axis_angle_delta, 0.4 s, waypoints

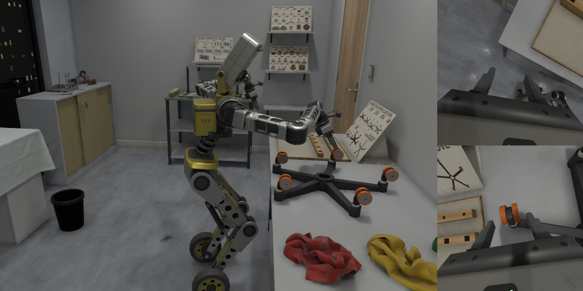R 549 -203 129, 50 -10 -86, -20 -98 -1, 68. L 316 467 181, 37 0 -93, 0 -100 0, 62. Base. Camera -201 -1703 634, 12 94 -31, 99 -12 0

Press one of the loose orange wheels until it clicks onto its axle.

right position: -0.1 0.2 -0.3; rotation: -0.15 0.34 -0.93 2.2
left position: 0.0 0.0 0.0
base: 0.0 0.0 0.0
